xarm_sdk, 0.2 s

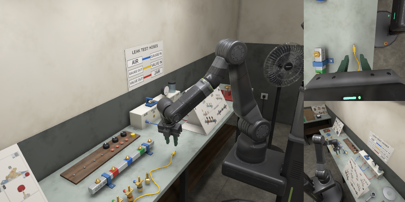R 387 266 90, 3 -23 -97, -99 -11 0, 34. Base. Camera -152 1133 742, 56 -74 -38, -81 -59 -5
arm.set_servo_cartesian([387.1, 266.0, 90.1, -179.8, -13.1, -83.6])
arm.set_gripper_position(265)
base.move(0.0, 0.0, 0.0)

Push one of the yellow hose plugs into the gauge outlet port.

arm.set_servo_cartesian([389.0, 257.8, 53.5, -179.8, -13.2, -83.0])
arm.set_gripper_position(226)
